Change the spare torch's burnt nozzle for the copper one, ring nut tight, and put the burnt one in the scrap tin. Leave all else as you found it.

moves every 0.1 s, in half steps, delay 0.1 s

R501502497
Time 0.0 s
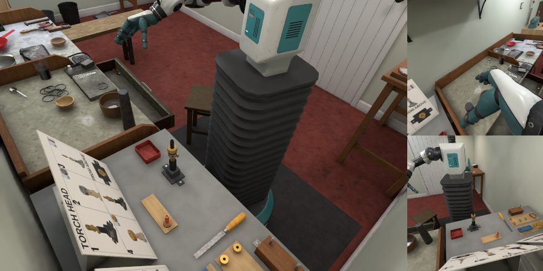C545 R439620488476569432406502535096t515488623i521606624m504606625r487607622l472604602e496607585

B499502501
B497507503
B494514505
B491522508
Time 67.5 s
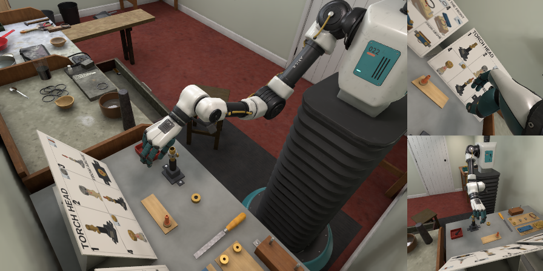C545 R472661379469594488438470427037t515521625i523573626m506573625r490540566l479539559e567647441

R535552411497498486500
R532566416495498487500
R529574425495500487500
R527580431496500489500
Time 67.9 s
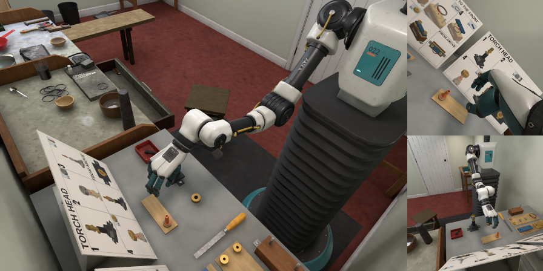C545 R479673361478596485437475427037t515521625i523573626m506573625r490540566l479539559e571643427

R524578440496498489500
R515552464
R507520486
R502502500
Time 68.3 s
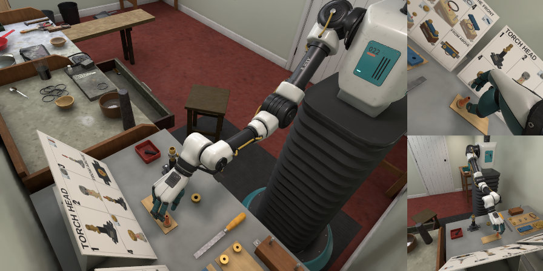C545 R483685351485597483436478427037t515521625i523573626m506573625r490540566l479539559e571639420

R502500502500500500500
R500502502t500506500i500494500m500495500
R500518502
R501536504t500506500i500494500m500495500
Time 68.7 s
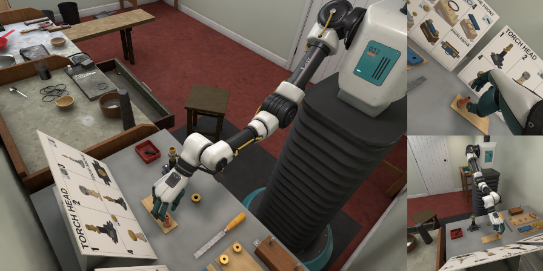C545 R483686351485597483436477427031t515524625i524570626m506570625r490540566l479539559e571639420

R503544504t500505500i500494500m500495500
R502538500t500505500i500494500m500495500
R502524500t500505500i500494500m500495500
Rt500505500i500494500m500495500
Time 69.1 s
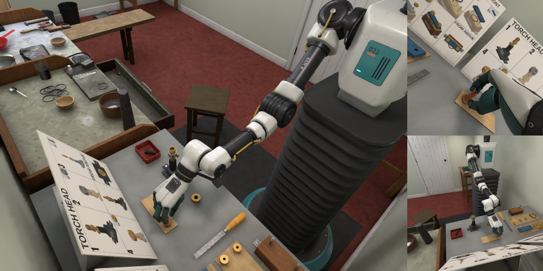C545 R483694351485597483436478427018t515530625i524562626m506564625r490540566l479539559e570638421

Rt500505500i500494500m500495500
R502500500500498500500t500505499m500495500
Rt500502499i500498499m500499500
R500500498500500500500t500506498i499496498m500498499r500500499l500500499
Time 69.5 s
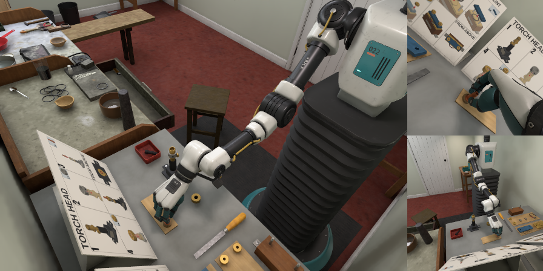C545 R483694351485597483436478426007t515535625i524557626m506558626r490540566l479539559e570638421

R502502500500502500500t501511497i499494498m500496498r500500497l500500497
R502500500t501513496i499494498m500495497
Rr500500497l501500497
Rt501512496i498493498m499494498r500500497
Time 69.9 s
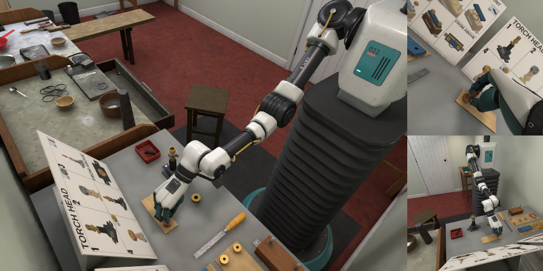C545 R483694351485597483436478427005t515537624i524555625m507558625r490540563l479539557e570638421

Rm499494498l500500498
Rr500500497l500500498
hold
Rr500501497l500501498
hold
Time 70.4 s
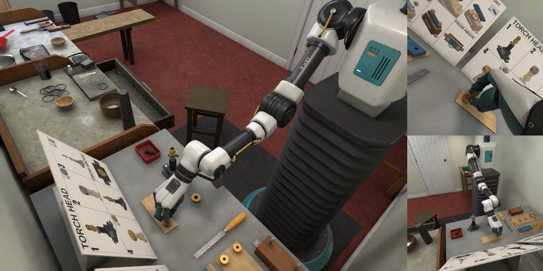C545 R483694351485597483436478427004t515537624i523555626m506558625r490540559l479540554e570638420

R502490500
R502478500r499501499l500501499
R501462506498500502500
R503448516497500507500
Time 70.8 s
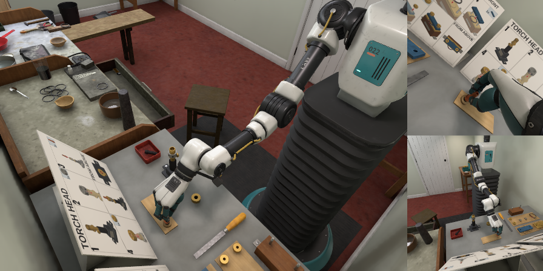C545 R483691351485597483436477427004t515537624i523555626m506558625r490541557l478541552e570639421

R504428530494498511500r500501499l500501499
R505412544491496516500
R505408554489496517500
R505410562491496516500
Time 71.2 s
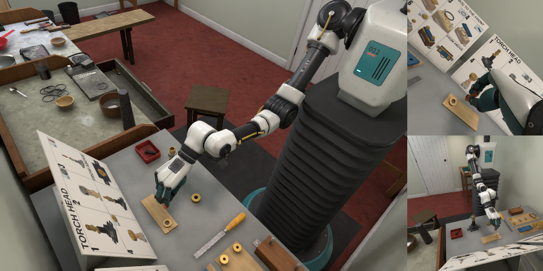C545 R483675358476595478439468427004t515537624i523555626m506558625r490542556l478542551e575645426

R504416571496496509500
R502426579502496502500
R500440588508496490500
R499454594515496483500
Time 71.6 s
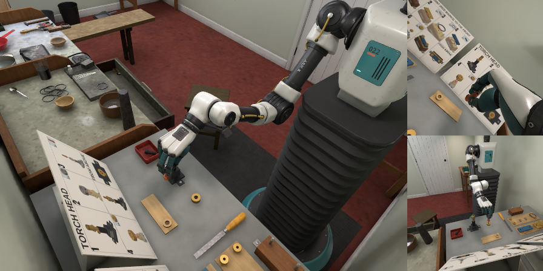C545 R483658373472593476443464426004t515537624i523555626m506558625r490542556l478542551e575650438

R498472600518496478500
R498490600518496476500
R497510586514496479500
R498524562509498486500
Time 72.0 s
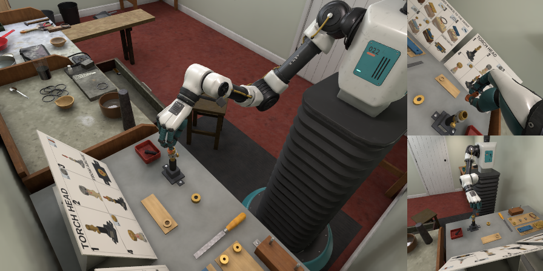C545 R483653394487598486441481422004t515537624i523555626m506558625r490542556l478542551e565648453

R500520531507498493500
R502508508
R502500500
hold
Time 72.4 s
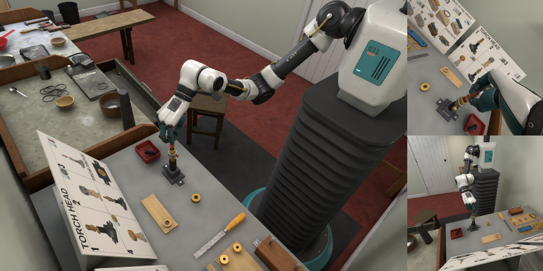C545 R483657400492599490441487420004t515537624i523555626m506558625r490542556l478542551e562647461

R502502500
R504508499500500502500
R505512497503500504500
R504514497503500504500
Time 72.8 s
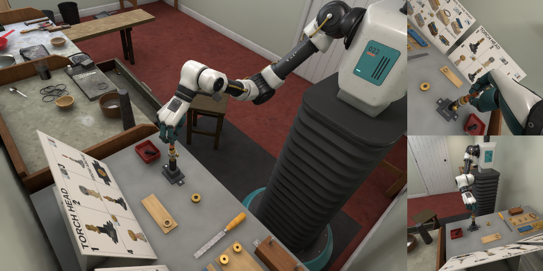C545 R483657400491599490441487420004t515537624i523555626m506558625r490542556l478542551e562647461

R504514497
R502516500
R502516500
hold
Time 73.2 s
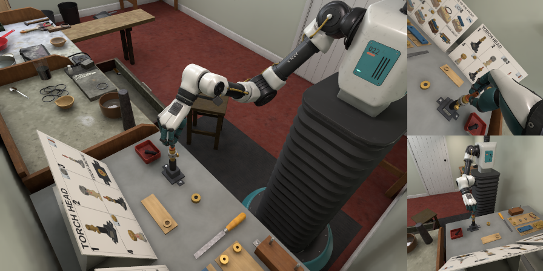C545 R484660400490599491442487420004t515537624i523555626m506558625r490542556l478542551e564648461

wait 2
Rt501509497i499495498m500496498r500501500
Rt500503499i500498499m500499499r500501500
Rt500499500i500501500m500501500r500499500
R502498500t500497500i500503500m500503500r500499500
R502478500t500495500i500505500m500505500
R503458495498500502500t500483500i500518500m500517500r500499504l501498502
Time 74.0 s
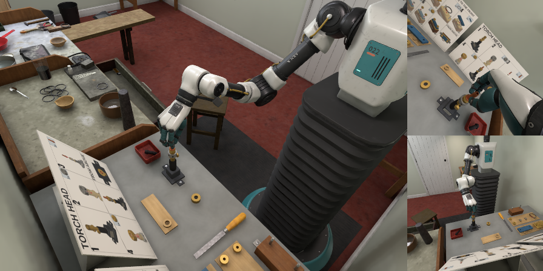C545 R484661400490599491442487420008t515535624i524557626m506559625r490542556l478542551e564648461

R516454480496496509500t500479500i500522500m500520500l500499503
R535466464493490514500i500518499r500499507l501498505
R552494446492484520500l500499503
R558520437491482524500r500500504l501498503
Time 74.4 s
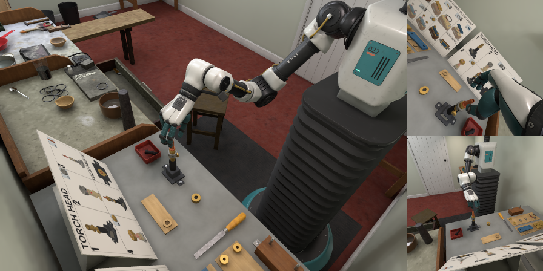C545 R487652397485598488445481419048t515515624i524578626m506579625r490541561l478541554e565649459

R557548441489482527500r500500502l501499503
R549566449491480526500r500500502
R538580457501480514500l500500502
R531586463510482500500
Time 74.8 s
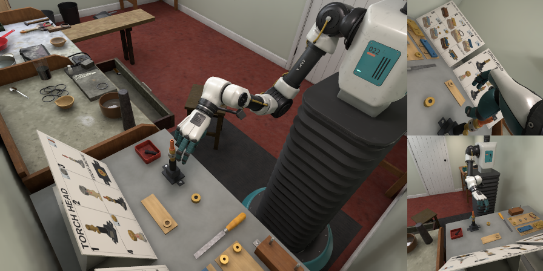C545 R497660385470593478461467414054t515512624i524581625m506581625r490540565l479539558e581656453

R522582469518484486500
R515572474520484479500
R512568477521484475500
R510570480521486473500
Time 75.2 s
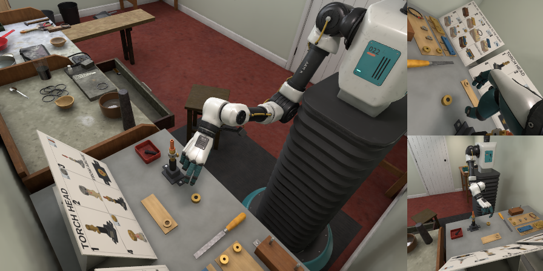C545 R502677378478596485470479407054t515512624i524581625m506581625r490540566l479539559e584656446

R510570482521486473500
R509566482519486476500
R506542489511490485500
hold
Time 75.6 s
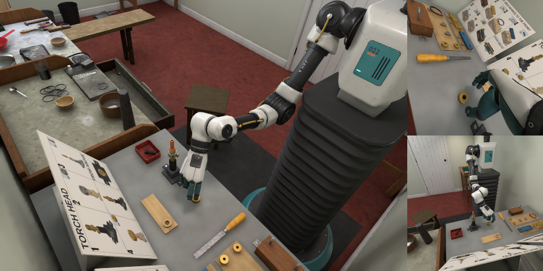C545 R505691375498600498478498402054t515512624i524581625m506581625r490540566l479539559e577651438

hold
hold
hold
hold
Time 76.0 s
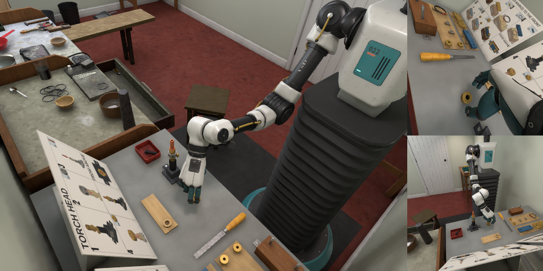C545 R505693375500600500480500402054t515512624i524581625m506581625r490540566l479539559e576650437

R502520500t500512500i500488500m500489500
R502538500
R504548499t500511500i500488500m500488500
R502540498t500499500i500501500m501500500
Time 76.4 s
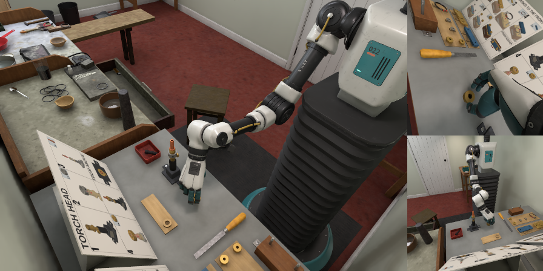C545 R505698375500600500480500402033t515522624i524570625m506571625r490540566l479539559e576650437

R502526498t501503499i500499500m500498499r500500499
Rt501507498i499497499m500497499r500500497l500501498
Rt501508498m500496499l501500497
Rt500508499i500496500m500496500r500500497l501500497
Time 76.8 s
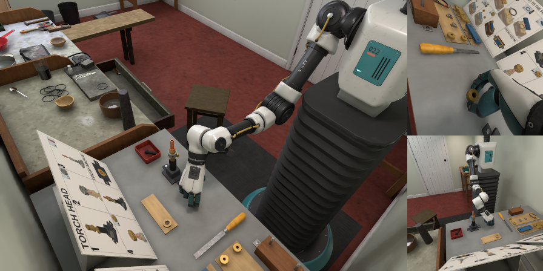C545 R505702374500600500480500402029t515525624i523569625m506569625r490540564l479539558e576650437

Rt500508499i500495500m500496499r500500497l501500498
R502500500500502500500t500510498i499494499m500494498r500500497l500500498
Rt501512498i499493499m500493498r500500497l500500498
R502502500500500500500t501513497i499493498m500493498r500500497l500501498
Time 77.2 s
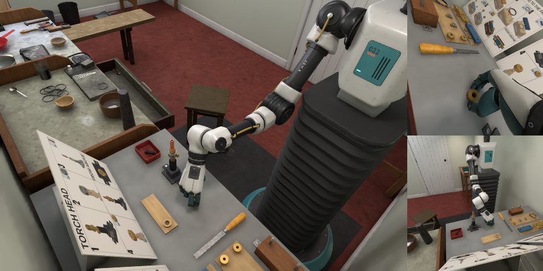C545 R505702374500600500479500402028t515525624i524568625m506568625r490540561l479539555e576650437

Rl500501498
hold
Rt501514497r499501498l500501498
hold
R502496500500498502500
R500476502497494507500r500502499l500501499
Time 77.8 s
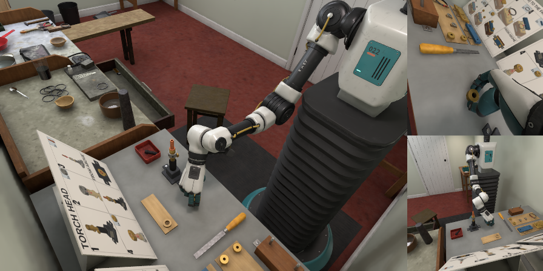C545 R505702374500600500480500402027t515525624i524568625m506568625r490541557l478541551e576650437

R499450504492490512500
R496434511490486518500
R497430513487482525500
R495432515487480527500
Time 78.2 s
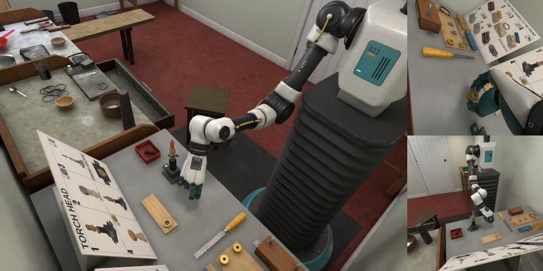C545 R504691376490599494488493401027t515525624i524568625m506568625r490543556l478542551e577652441

R493430516487478527500
R491428518489478527500
R490428520491478526500
R482420524496476519500
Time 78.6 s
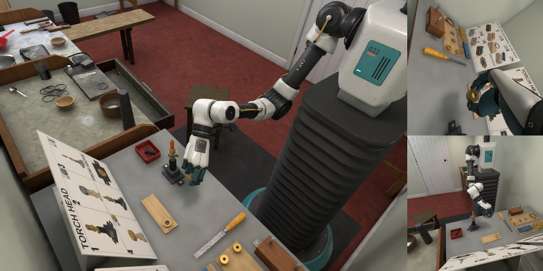C545 R501676379472594483506483402027t515525624i524568625m506568625r490543556l478542551e577654448

R477412527504474509500
R471418528513476495500
R469430529519478484500
R464442532522478477500
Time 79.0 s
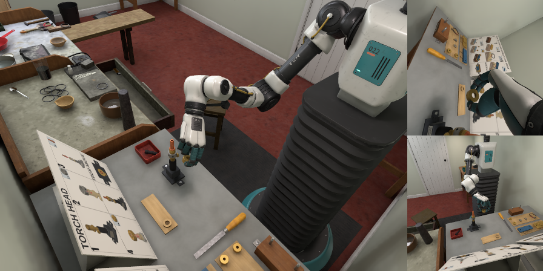C545 R496659385472594482524488404027t515525624i524568625m506568625r490543556l478542551e566649454

R461450539522478477500
R456468546522480477500
R453484549519480476500
R460502543516482478500
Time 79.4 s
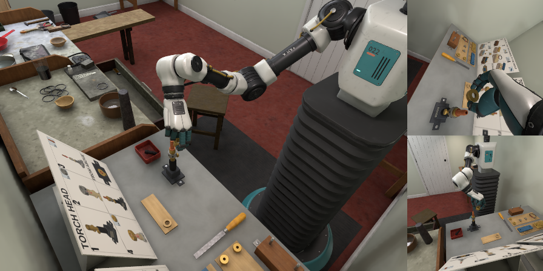C545 R488651394490599494537498407027t515525624i524568625m506568625r490543556l478542551e549634450

R470516533511488483500
R487516517506494491500
hold
hold
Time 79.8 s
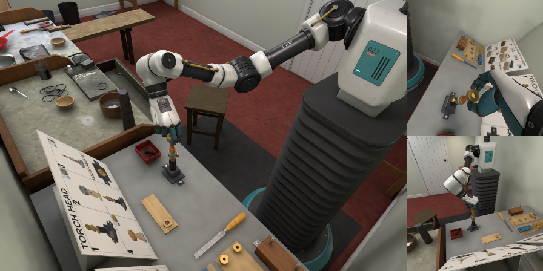C545 R483653400501600500544499410027t515525624i524568625m506568625r490543556l478542551e541622446

R504500499500500502500
R502502500500498502500
R502512500500488502500
R504522497500478500500
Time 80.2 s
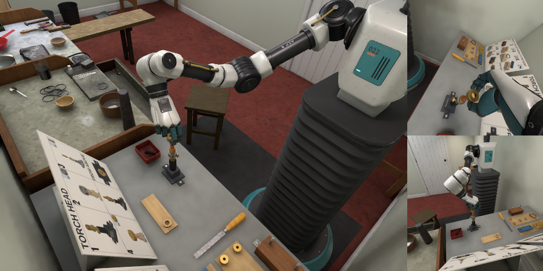C545 R483653400500600500546500411027t515525624i524568625m506568625r490543556l478542551e541622446

R504528497500472500500
R502526500500472502500
R502526500500472502500
R502526500500472500500
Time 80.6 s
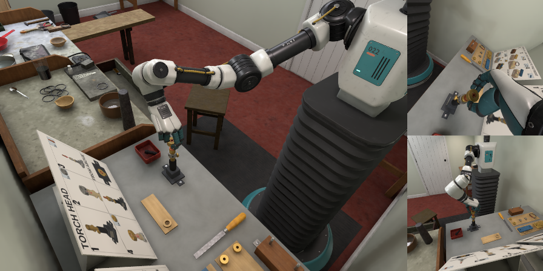C545 R483659400500600500562500422027t515525624i524568625m506568625r490543556l478542551e540618441

R502524500500474500500
R504522499500478500500
R504518499
R502514500500496502500
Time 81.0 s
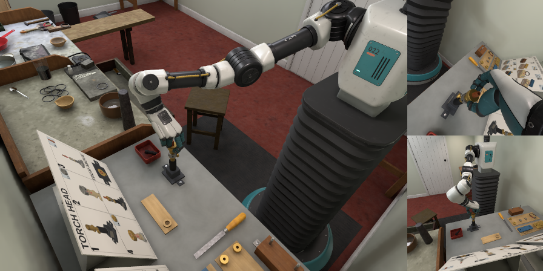C545 R483664400500600500575500433027t515525624i524568625m506568625r490543556l478542551e537608435

R502510500
hold
hold
R502502500502514500500
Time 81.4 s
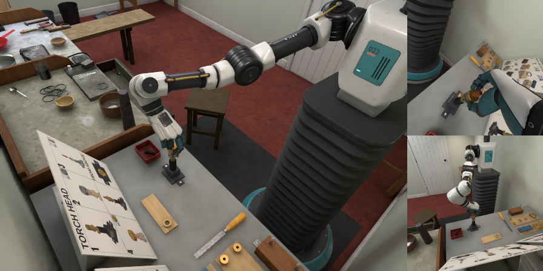C545 R483665400499600500575500434027t515525624i524568625m506568625r490543556l478542551e537607434

R502502500502528500500
R502502500500534500500
R502502500498536500500
R502502500498536500500
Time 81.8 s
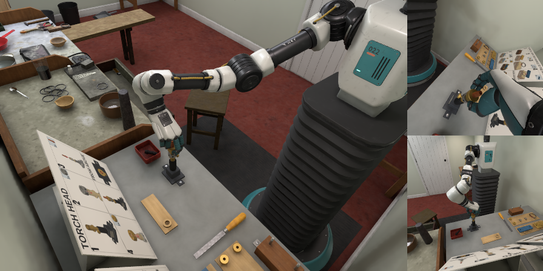C545 R483665400500600500561501421027t515525624i524568625m507568625r490543556l478542551e540616439

R502502500500534500500
R502502500500548500500
R502502500500570500500
R502502500500588500500
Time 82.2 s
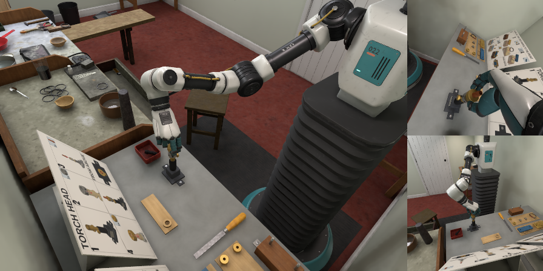C545 R483665400500600501534501406027t515525624i524568625m507568625r490543556l478542551e544627446

R502502500500602500500t503514497i499494499m499493498
R502502500500610502500
R504504499500612502500
R504504497500614502500
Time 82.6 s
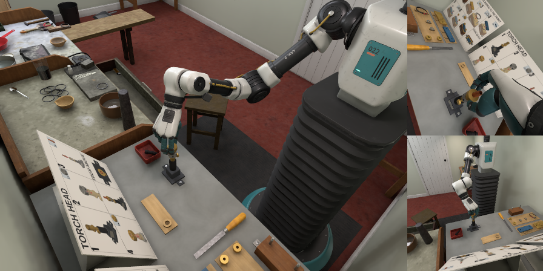C545 R483665400500600501462501407027t516526624i524568625m506568625r490543556l478542551e555641456

R502504498500614500500
R502502498500614500500
R502502500502614502500t501513496
R502504498502614502500
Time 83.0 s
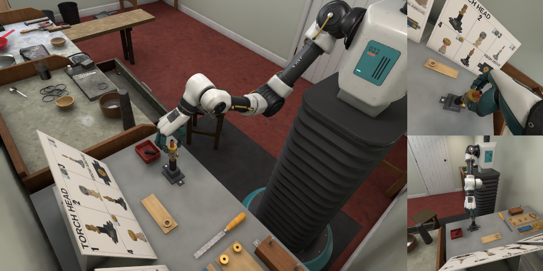C545 R483665400501600499407501463027t516526624i524568625m506568625r490543556l478542551e568649446

R502504498502614502500
R502502498504614499500
R502502498504614499500
R502502498502612500500
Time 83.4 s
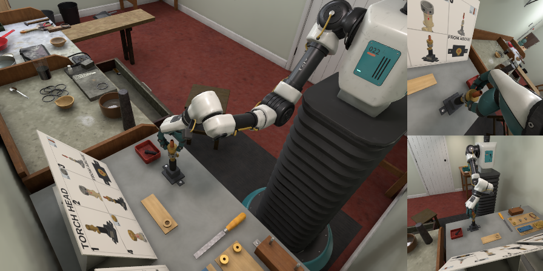C545 R483665400501600499409501542027t515525624i524568625m506567625r490543556l478542551e572645429

R502502500502608500500
R502502500502602500500
R502502500502586500500
R502502500502568498500
